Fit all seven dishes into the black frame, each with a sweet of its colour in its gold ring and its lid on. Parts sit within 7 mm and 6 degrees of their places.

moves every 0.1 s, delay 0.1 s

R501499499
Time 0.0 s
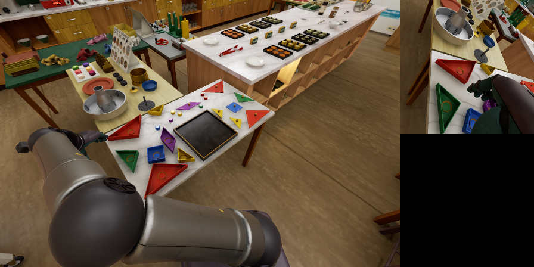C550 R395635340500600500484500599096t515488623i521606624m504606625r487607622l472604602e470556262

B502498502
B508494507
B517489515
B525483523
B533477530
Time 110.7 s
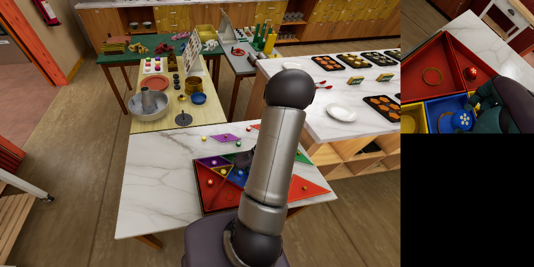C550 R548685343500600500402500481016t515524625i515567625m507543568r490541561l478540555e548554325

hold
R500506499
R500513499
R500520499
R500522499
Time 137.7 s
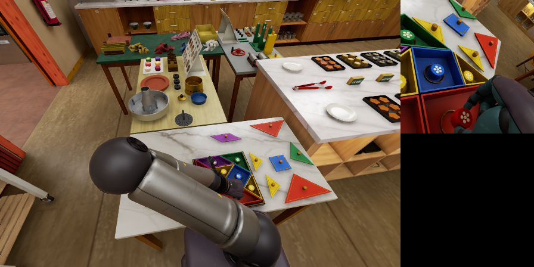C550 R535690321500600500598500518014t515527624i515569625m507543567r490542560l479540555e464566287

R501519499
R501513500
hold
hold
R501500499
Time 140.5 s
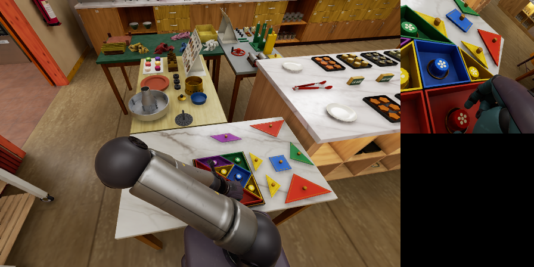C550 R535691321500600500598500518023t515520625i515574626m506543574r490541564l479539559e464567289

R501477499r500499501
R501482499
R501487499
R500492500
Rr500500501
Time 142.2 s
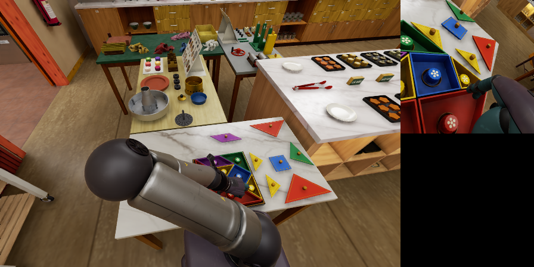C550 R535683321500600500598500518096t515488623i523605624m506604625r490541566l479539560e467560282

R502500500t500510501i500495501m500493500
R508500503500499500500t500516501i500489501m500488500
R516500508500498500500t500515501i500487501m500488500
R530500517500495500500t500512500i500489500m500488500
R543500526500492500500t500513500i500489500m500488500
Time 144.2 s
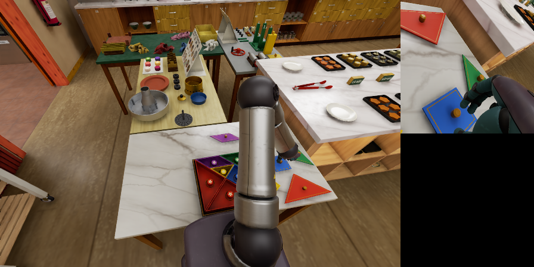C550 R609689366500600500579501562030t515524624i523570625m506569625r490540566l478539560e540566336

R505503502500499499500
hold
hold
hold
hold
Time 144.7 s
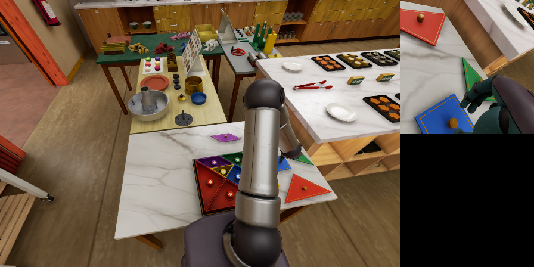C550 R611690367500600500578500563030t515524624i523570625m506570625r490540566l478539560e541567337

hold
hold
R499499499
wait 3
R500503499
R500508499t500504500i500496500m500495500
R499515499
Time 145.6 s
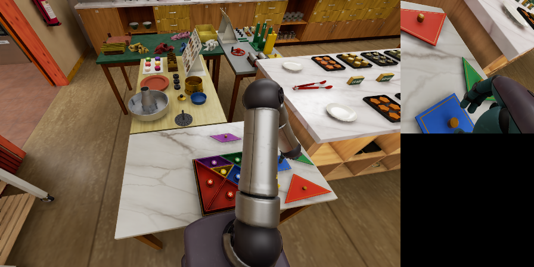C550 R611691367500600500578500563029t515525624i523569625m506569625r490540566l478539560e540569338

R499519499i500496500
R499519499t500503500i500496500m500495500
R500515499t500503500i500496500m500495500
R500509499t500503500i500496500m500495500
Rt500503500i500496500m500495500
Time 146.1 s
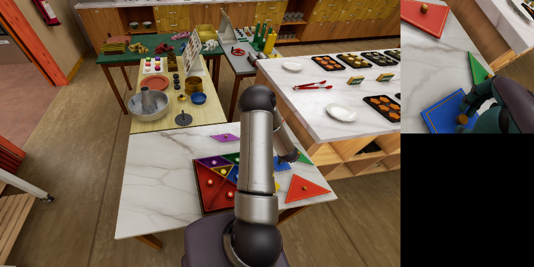C550 R611698367500600500578500563016t515530624i524562625m506561625r490540566l478539560e539576342

Rt500503500i500496500m500495500
Rt500503500i500495500m500495500
Rt500499500i500495500m500495500
R500498500t499500500i500499500m500499500
R500493499t500506498i500499499m500498498r500500499l500500499
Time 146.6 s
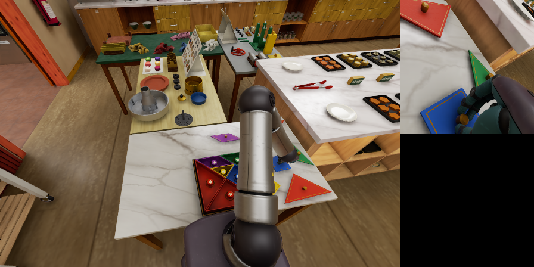C550 R611698367500600500578500563012t515530625i524557626m506556626r490540566l478539560e539576343

R500486499t501512497i499499499m500498498r500500497l501500497
R500474499t501513497i499497499m500496498
R499464499t501510498i499495499m500495498r500500497e504464477
R496458498501502501500i499494498r500500497l501500497e502459471
R490459495501505501500m499494497e495460470
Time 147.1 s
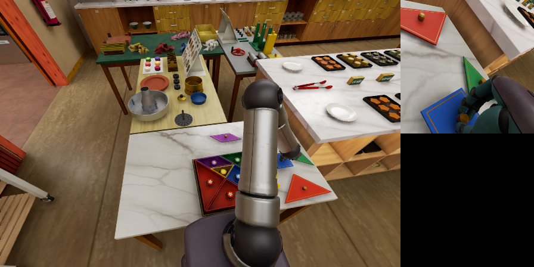C550 R611687367500600500578500562009t515533624i524558626m507557625r490540562l479539556e540565335

R475469489500510500500t501509497r500500497
R459480484500515500500i499496498r500500497l500500498
R446491480499519500500
R442497477500521500500m500495498r500501497l500500498
R441499476500522500500
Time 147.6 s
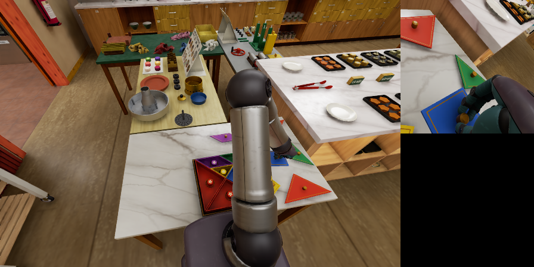C550 R594679361500600500590500544009t515533624i523558625m506556625r491540558l479539553e520557328

R441500476500522500500
R440500476500522500500r499501499l500501499
R441500476499522500500
R441500476499522500500e455497468
R442500477499521501500t500509497i499495499r500501499l500501499
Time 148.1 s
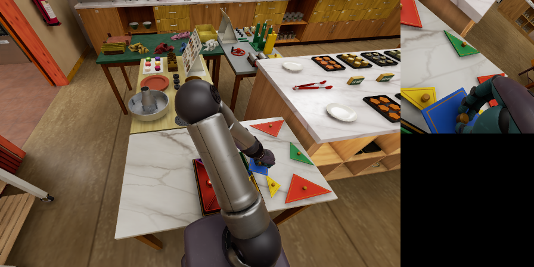C550 R568679351501600501599499511009t516533624i523558625m506556625r490541557l479540552e494557318

R444502478500519501500
R450505480500517501500
R464510486
R480513492499505500500
R493511497
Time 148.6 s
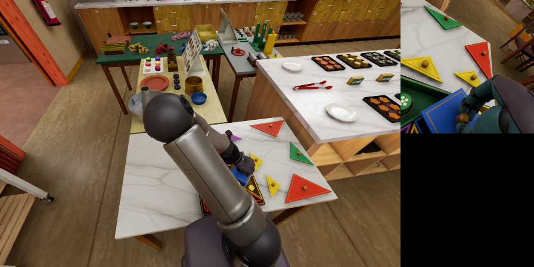C550 R549681344501600501599500490009t515533624i523558625m506556625r490542556l478541551e483558308

R499505499
R501501499500500501500
hold
hold
hold
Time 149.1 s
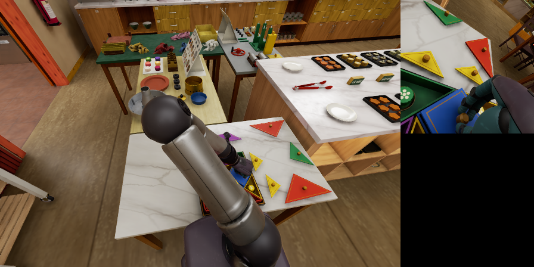C550 R548683343500600500599500490009t515533624i523558625m506556625r490542556l478541551e482559309

hold
hold
R502500500
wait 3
R501502499501500498500
R501504499501499497500
R500507499501499496500
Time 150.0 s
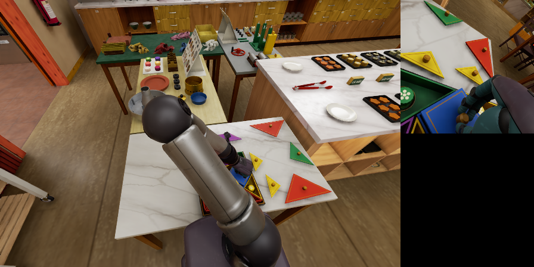C550 R549683343501600500599499490009t515533624i523558625m506556625r490542556l478541551e481561309

R500508499
R501509499
R501509499
hold
hold
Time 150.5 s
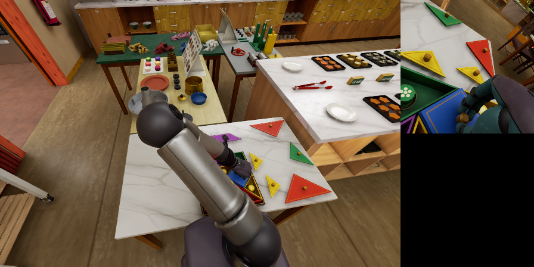C550 R549687343504600501599496490009t515533624i523558625m506556625r490542556l478541551e478565311

hold
R501501499t500507499i500496499m500497499r500501500l500501500
Rt500502500i500499500m500499500l500501500
Rt500499500i500501500m500501500r500499500l500499500
Rt500497500i499503500m500503500r500499500l500499500
Rt500495500i500505500m500505500
Rt500493500i500509500m500511500r500499504l501499503
Rt500496500i500506500m500508500
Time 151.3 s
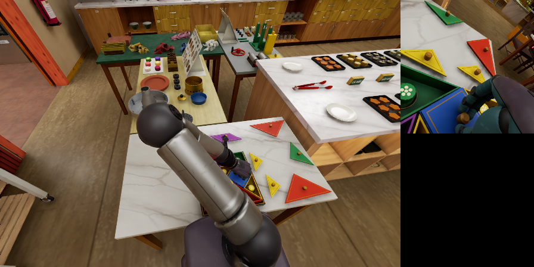C550 R549688343504600501599496490017t515529624i523562626m506560625r490542556l478541551e478566311

Rt500499500r500499507l501499506
R501499499
R501496499r500500504
R501492500l500500502
R501487500r500500502l500500502
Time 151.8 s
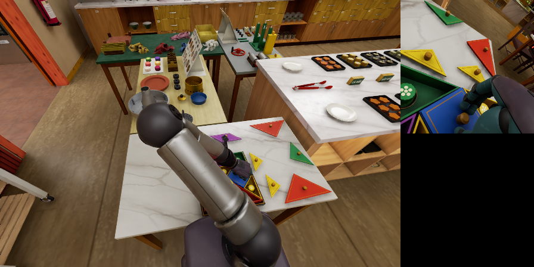C550 R549687343504600501599496490025t515527624i523567626m506567625r490540564l479539557e478565310

R503483499
R513480497r500500502
R527479495t500497500i500503500m500503500
R544485492
R556492491500500501500m500502500
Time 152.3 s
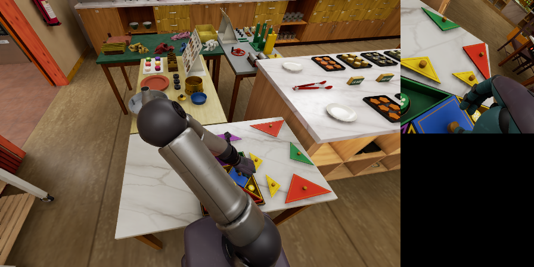C550 R554679343504600501599496491028t515525624i523568626m506568625r490540566l478539559e483559309

R562497489
R564499489
R563499488500500501500
R564499488
R564499488
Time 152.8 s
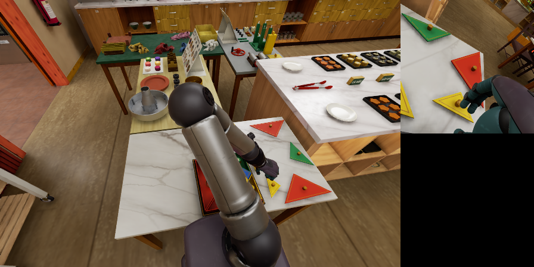C550 R580678338502600501600498491031t515524624i523570626m506570625r490540566l478539559e501558323

R564500489500501500500
R563500489
R563501489500501501500
R563505489
R561511489
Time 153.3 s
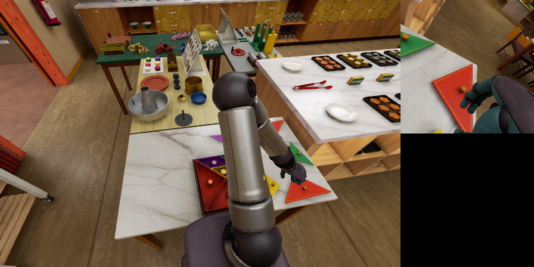C550 R607679334501600500599499490031t515524624i523570626m506570625r490540566l478539559e528558331

R554520490
R545527491500500500500
R532526494
R520520495
R510510497
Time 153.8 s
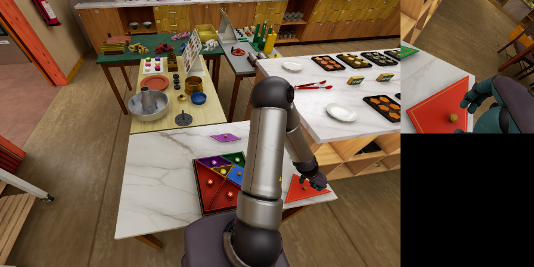C550 R627688330500600500599500490031t515524624i523570626m506570625r490540566l478539559e547567336

R503504498
hold
hold
hold
hold
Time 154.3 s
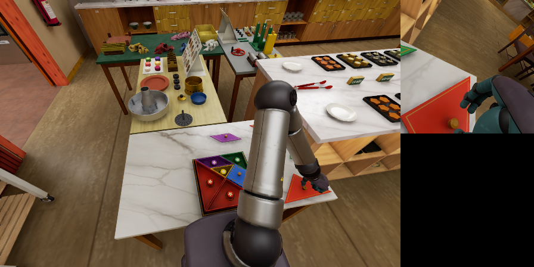C550 R629690330500600500599500489031t515524624i523570626m506570625r490540566l478539559e548568337

hold
hold
R499499499
hold
R499499499
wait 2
R500504499
R500509499t500505500i500494500m500495500
R500515499500500501500
R500519499t500505500i500494500m500495500
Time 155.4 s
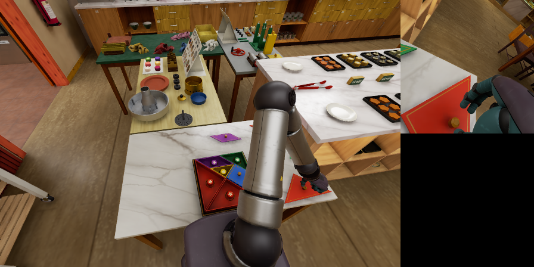C550 R629692330500600500599500489026t515526624i523567626m506567625r490540566l478539559e549571338

R500518499t500504500i500494500m500495500
R500515499t500504500i500494500m500495500
Ri500494500m500495500
R499504499t500504500i500494500m500495500
Rt500504500m500495500
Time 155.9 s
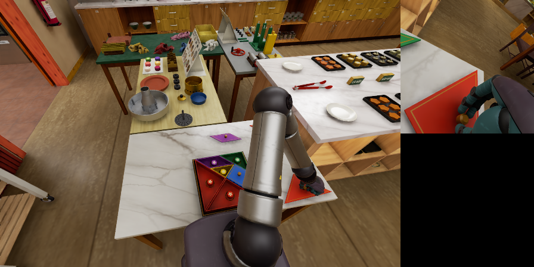C550 R629698330499600500599501489013t515531624i524559626m506560625r490540566l478539559e550576341

R500500499t500499500i500499499m500497500
Rt500504499i499496499m500498499r500500499
R500499499t501510497i499495498m500497498r500500497l501500498
R499492499
R499483499t501511497i499495498m500496498r500500497l501500497
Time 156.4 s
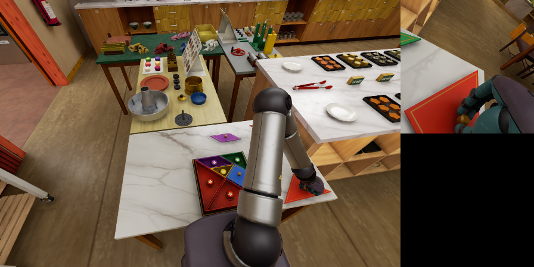C550 R629698330499600500599501489010t515532624i524556626m506558625r490540565l479539558e550576341

R500470499i499494498r500500497
R500460499m500495498l500500498
R498454499t501511497r500500497l500500498
R492454498t501512497i499493498m500494498r500500497l500500498
R475464496t501513496m499494497l500501498
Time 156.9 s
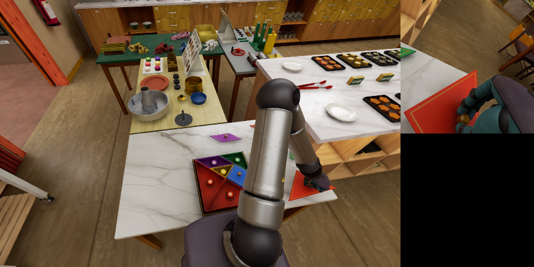C550 R628684330500600500599500489009t515533624i524556626m506558625r491540561l479540555e547560331

R457476494500501500500r499501497l500501498
R442488491l500501498
R435494490l500501498
R432498490
R431499490t502512496r500501499l500501499e436496484
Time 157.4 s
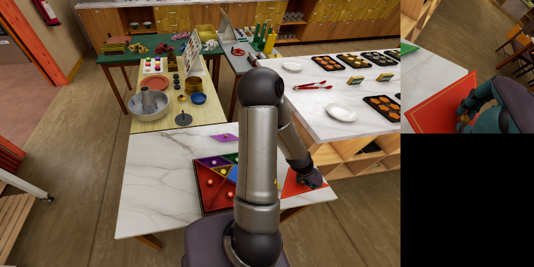C550 R608675327500600500599500489008t515533624i525556626m506558625r490541557l478541552e523554326

R431500490500501500500
R431500490
R431500490i498493497r500502499
R431500490500501501500
R432500490
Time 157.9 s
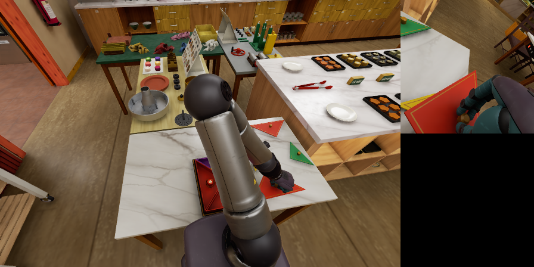C550 R578675323501600501599499487008t515533624i524555626m506558625r490543556l478542551e495553313

R432500490
R431500490499500501500e467491442
R432501490e476491444
R437507491e481496456
R445514493500501501500
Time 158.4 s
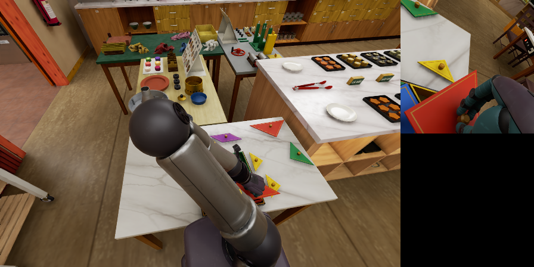C550 R548676319500600500599500486008t515533624i524555626m506558625r490543556l478542551e480551290

R463519495
R481520498
R494515500
hold
hold
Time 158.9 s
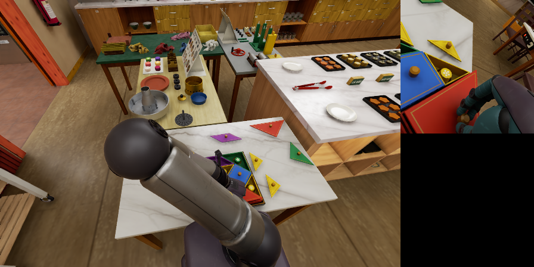C550 R536683318500600500599500485008t515533624i524555626m506558625r490543556l478542551e474555289

hold
hold
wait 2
R502500500
hold
hold
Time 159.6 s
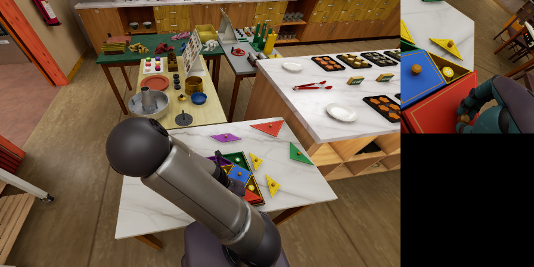C550 R536683318500600500599500486008t515533624i524555626m506558625r490543556l478542551e474555290

hold
R502502500500500499500
R502504500500501498500
R502507500
R502509500500501498500
R502509499
